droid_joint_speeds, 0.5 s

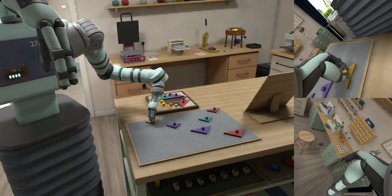R joints 122 48 -92 94 -116 87 -131, 503 -44 442, 0 0 -100, 100 0 0, 81, tips 13 -10 103, 18 89 104, 3 90 105. L joints -39 29 35 112 114 -103 -52, 124 446 30, 0 1 -100, -57 82 0, 4, tips 13 -31 105, 20 -48 105, 6 -47 106. Torso joints 367. Base. Camera 829 -135 522, -73 57 -39, 64 77 -6

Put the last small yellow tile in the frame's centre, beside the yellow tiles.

[0.00, 0.00, 0.00, 0.00, 0.00, 0.00, 0.00, 0.00, 0.000, 0.000, 0.000, 0.000, 0.000, 0.000, 0.000, 0.000, 0.000, -0.17, 0.04, 0.22, 0.09, 0.09, 0.13, 0.21, 1.00, 0.000, 0.000, 0.000, 0.000, 0.000, 0.000, 0.000, 0.000, 0.000, 0.000, 0.000, 0.000, 0.000]
